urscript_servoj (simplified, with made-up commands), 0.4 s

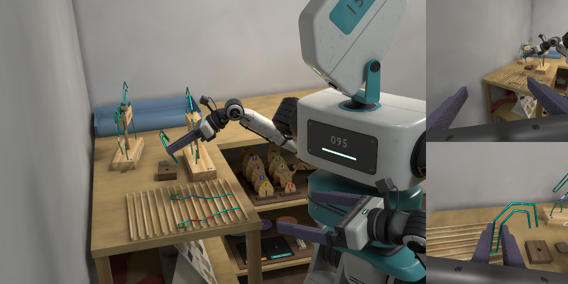R joints -46 17 86 135 -120 65 9, 207 -653 992, 67 -55 -50, -67 -74 -8, 19. L joints 14 21 6 135 -83 82 -24, 349 54 1089, 16 -98 -15, -98 -17 8, 128. Torso joints 335. Base. Camera 1067 683 1639, -57 -73 -37, -77 64 -7
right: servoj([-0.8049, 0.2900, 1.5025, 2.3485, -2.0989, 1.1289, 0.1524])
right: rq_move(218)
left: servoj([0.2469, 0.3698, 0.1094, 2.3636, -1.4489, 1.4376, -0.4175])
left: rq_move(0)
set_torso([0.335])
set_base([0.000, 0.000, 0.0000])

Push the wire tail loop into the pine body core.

right: servoj([-0.7905, 0.0635, 1.7656, 2.2777, -1.5895, 0.9693, -0.2906])
right: rq_move(254)
left: servoj([0.2460, 0.3696, 0.1095, 2.3640, -1.4495, 1.4373, -0.4178])
set_base([0.000, 0.000, 0.0001])
